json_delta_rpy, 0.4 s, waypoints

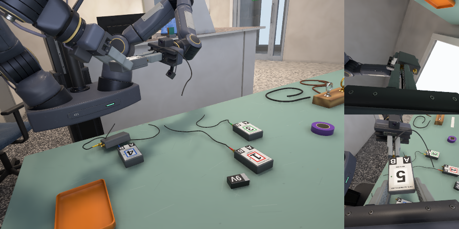R 505 2 277, -16 73 -66, 98 21 0, 54. L 470 86 272, 21 -98 0, 95 21 -23, 7. Camera 1022 -207 362, -76 52 -40, 59 80 -9

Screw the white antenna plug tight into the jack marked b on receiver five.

{"right": {"position": {"x": -0.1, "y": -0.4, "z": 0.7}, "rotation": {"roll": 0.5, "pitch": -0.1, "yaw": -0.1}, "grip": 0.41}, "left": {"position": {"x": -0.3, "y": 0.8, "z": -0.3}, "rotation": {"roll": 3.0, "pitch": -12.7, "yaw": -0.3}, "grip": 0.20}}
